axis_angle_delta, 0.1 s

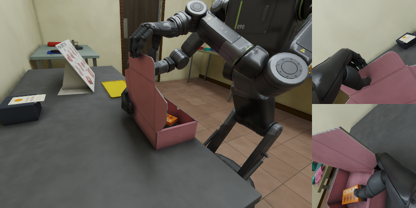R 530 -91 859, -24 95 -19, 93 17 -32, 71, tips 15 4 124, 21 90 125, 4 90 125, -12 90 122, -28 92 108. L 564 -6 1063, 47 0 -88, -88 1 -47, 28, tips 15 -25 125, 21 -68 126, 4 -68 125, -13 -68 122, -28 -71 110. Base. Camera 754 469 1143, -43 -79 -43, -89 46 5

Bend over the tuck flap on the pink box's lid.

right position: 0.0 0.0 0.0; thumb: 0.0 0.0 0.0; index: 0.0 -0.1 0.0; middle: 0.0 0.0 0.0; ring: 0.0 0.0 0.0; little: 0.0 0.0 0.0
left position: 0.0 0.0 0.0; gripper: 1.7; thumb: 0.0 -0.6 0.0; index: 0.0 0.6 0.0; middle: 0.0 0.5 0.0; ring: 0.0 0.5 0.0; little: 0.0 0.5 0.0
base: 0.0 0.0 0.0
